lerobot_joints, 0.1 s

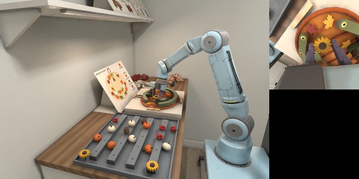R joints 25 16 -4 110 -1 63 -115, 466 -177 952, 13 17 -98, 86 -51 2, 41. Torso joints 407. Base. Camera 291 802 1363, 30 -89 -34, -95 -31 -4
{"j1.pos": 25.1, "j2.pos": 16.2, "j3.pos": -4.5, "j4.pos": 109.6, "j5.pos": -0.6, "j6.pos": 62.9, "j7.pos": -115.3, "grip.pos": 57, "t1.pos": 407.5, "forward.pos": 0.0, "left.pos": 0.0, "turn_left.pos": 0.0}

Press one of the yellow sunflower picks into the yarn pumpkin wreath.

{"j1.pos": 25.2, "j2.pos": 17.0, "j3.pos": -4.3, "j4.pos": 110.5, "j5.pos": 0.4, "j6.pos": 61.0, "j7.pos": -115.4, "grip.pos": 44, "t1.pos": 407.4, "forward.pos": 0.0, "left.pos": -0.2, "turn_left.pos": 0.0}
